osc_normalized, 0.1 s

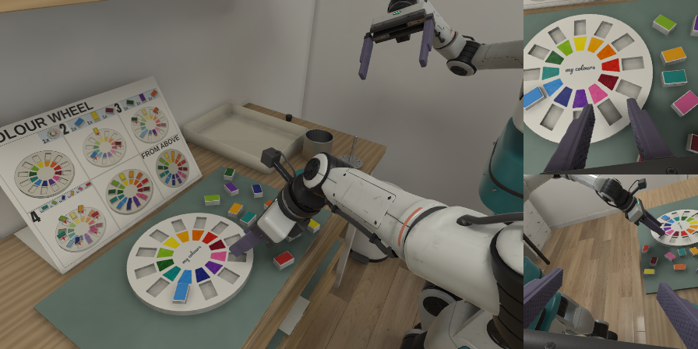R 400 -37 340, -27 81 -52, 90 3 -43, 128. L 479 413 76, 55 8 -83, 12 -99 -1, 45. Base. Camera 193 780 576, 46 -67 -58, -81 -59 4

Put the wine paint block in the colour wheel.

[0.000, 0.000, 0.000, 0.000, 0.000, 0.000, -1.00, -0.035, -0.129, -0.005, -0.013, -0.003, -0.112, 0.30, 0.000, 0.000, 0.000]
